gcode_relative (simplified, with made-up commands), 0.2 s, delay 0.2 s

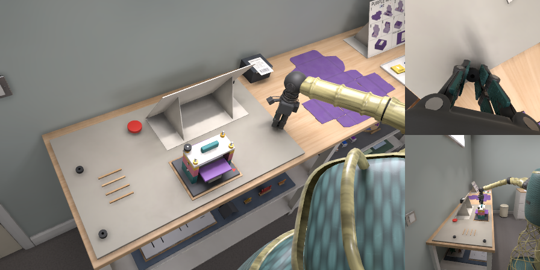R 564 -698 43, 0 0 -100, 53 -85 0, 22. Base. Camera 130 248 1097, 43 -46 -78, -65 -76 10

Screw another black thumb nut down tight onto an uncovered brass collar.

G91 G1 X3.6 Y35.3 Z23.6 A-0.4 B0.2 C7.6 S13.3
